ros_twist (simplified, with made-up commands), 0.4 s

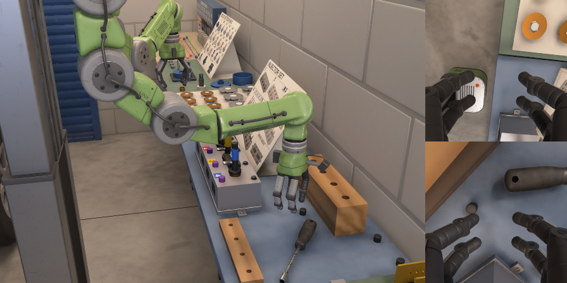R 506 -128 56, 0 0 -100, -65 -76 0, 42, tips 18 -29 147, 18 29 146, -18 29 146, -18 -29 147. L 280 542 199, 0 0 -100, 100 9 0, 55, tips 18 36 147, 18 -36 146, -18 -36 147, -18 37 146. Base. Camera 131 -1096 682, 16 90 -41, 98 -18 -2

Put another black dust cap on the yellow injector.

right_twist: {linear: {x: 0.033, y: 0.034, z: -0.002}, angular: {x: 0.01, y: 0.00, z: 0.70}}
right_gripper: {position: 0.042}
right_thumb: {thumb_x: 0.000, thumb_y: 0.000, thumb_z: 0.000}
right_index: {index_x: 0.000, index_y: 0.000, index_z: 0.000}
right_middle: {middle_x: 0.000, middle_y: 0.000, middle_z: 0.000}
right_ring: {ring_x: 0.000, ring_y: 0.000, ring_z: 0.000}
left_twist: {linear: {x: 0.000, y: 0.000, z: 0.000}, angular: {x: 0.00, y: 0.00, z: 0.00}}
left_gripper: {position: 0.055}
left_thumb: {thumb_x: 0.000, thumb_y: 0.000, thumb_z: 0.000}
left_index: {index_x: 0.000, index_y: 0.000, index_z: 0.000}
left_middle: {middle_x: 0.000, middle_y: 0.000, middle_z: 0.000}
left_ring: {ring_x: 0.000, ring_y: 0.000, ring_z: 0.000}
cmd_vel: {linear: {x: 0.000, y: 0.000}, angular: {z: 0.000}}
